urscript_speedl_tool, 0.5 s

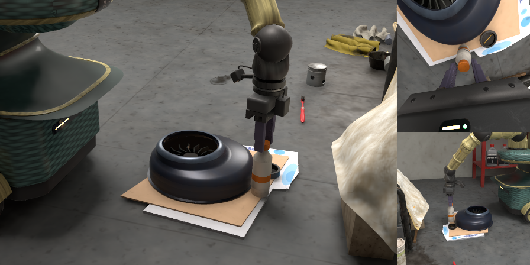R 156 550 1074, 0 100 0, 51 0 86, 35. Camera 692, 1 44 90, 100 -2 0

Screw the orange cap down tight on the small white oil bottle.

speedl(in_tool([0.000, -0.001, 0.000, 0.00, 0.00, -0.77]), a=5)
rq_move(174)
